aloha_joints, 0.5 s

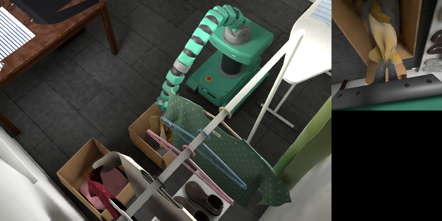R joints 27 22 -21 17 28 8 -9, 727 -36 456, 33 0 -94, 1 100 0, 8. Torso joints 26. Camera 1385 691 2321, -33 -34 -88, -68 73 -3
[0.471, 0.377, -0.365, 0.296, 0.492, 0.145, -0.156, 0.08, 0.026]

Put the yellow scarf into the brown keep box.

[0.402, 0.480, -0.267, 0.250, 0.076, 0.120, 0.077, 0.05, 0.026]
